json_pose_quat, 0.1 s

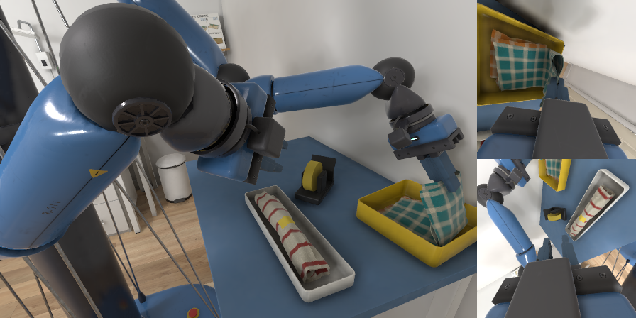R 438 -51 256, 28 76 -59, -20 -56 -81, 23. L 741 106 128, 48 -25 -84, 59 -61 53, 3. Base. Camera 479 -358 397, -26 87 -42, 97 24 -10
{"right": {"position": [0.438, -0.051, 0.256], "rotation": [0.445, -0.878, 0.155, -0.081], "gripper": 0.023}, "left": {"position": [0.741, 0.106, 0.128], "rotation": [0.221, 0.879, 0.384, 0.180], "gripper": 0.003}, "base": [0.000, 0.000, 0.000]}

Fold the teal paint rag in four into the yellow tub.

{"left": {"position": [0.734, 0.114, 0.121], "rotation": [0.224, 0.874, 0.391, 0.182], "gripper": 0.000}}
